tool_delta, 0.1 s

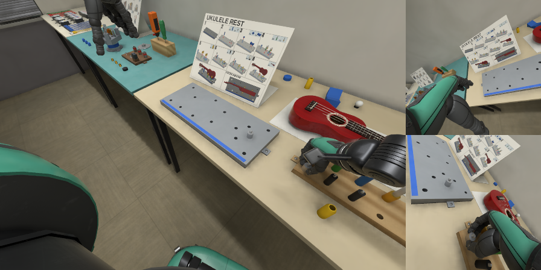R 278 427 241, -1 100 -1, 10 1 99, 13, tips 15 32 124, 24 61 126, 6 59 126, -10 41 61, -21 40 56. L -219 140 447, 1 100 0, -41 0 -91, 96, tips 15 12 123, 21 -106 124, 4 -106 125, -13 -107 122, -28 -104 102. Base. Head 25 42. Camera 465, -4 75 66, 100 5 0

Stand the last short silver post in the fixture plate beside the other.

R501502480500500500487t500509498i500496498m500495498r500500498l500500498
